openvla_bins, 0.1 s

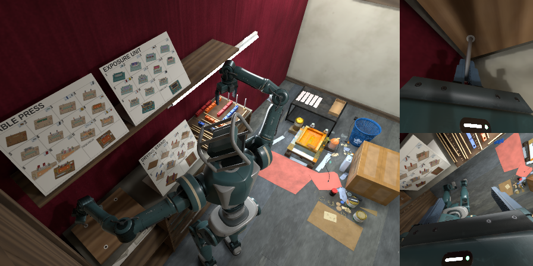R 149 -196 1432, 1 67 74, 83 -42 36, 110. L -663 481 1367, -45 64 62, 13 74 -66, 9. Base. Camera 1430, -1 -67 -74

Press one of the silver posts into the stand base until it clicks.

128 128 128 128 128 128 255 128 131 132 128 128 128 0 128 128 128
